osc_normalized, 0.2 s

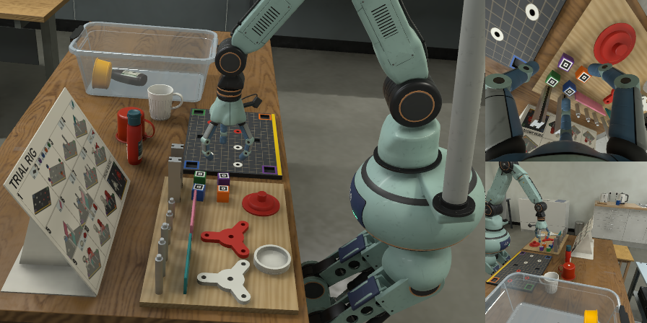R 395 -19 126, -1 1 -100, -12 99 1, 82, tips 0 -55 147, 40 23 147, -40 23 147. Base. Camera 416 1236 862, -5 -85 -52, -100 0 8

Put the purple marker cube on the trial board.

[-0.008, -0.002, -0.108, 0.000, 0.000, 0.000, 0.10, 0.000, 0.030, 0.000, -0.038, -0.020, 0.000, 0.038, -0.020, 0.000, 0.000, 0.000, 0.000]
